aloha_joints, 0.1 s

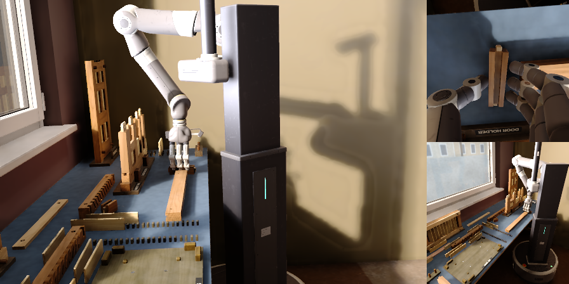R joints -50 76 -19 134 -26 -40 -53, 282 105 42, -2 2 -100, -77 63 3, 33, tips 0 -29 175, 30 28 178, 0 27 178, -30 27 178. Torso joints 980. Base. Camera -1325 981 529, 82 -53 -21, -55 -83 -4
[-0.876, 1.322, -0.323, 2.333, -0.462, -0.697, -0.928, 0.22, 0.000, -0.029, 0.175, 0.030, 0.028, 0.178, 0.000, 0.027, 0.178, -0.030, 0.027, 0.178, 0.980, 0.000, 0.000, 0.000]

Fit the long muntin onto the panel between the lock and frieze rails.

[-0.877, 1.336, -0.321, 2.323, -0.451, -0.702, -0.930, 0.22, 0.000, -0.030, 0.175, 0.030, 0.027, 0.178, 0.000, 0.027, 0.178, -0.030, 0.028, 0.178, 0.980, 0.000, 0.000, 0.000]
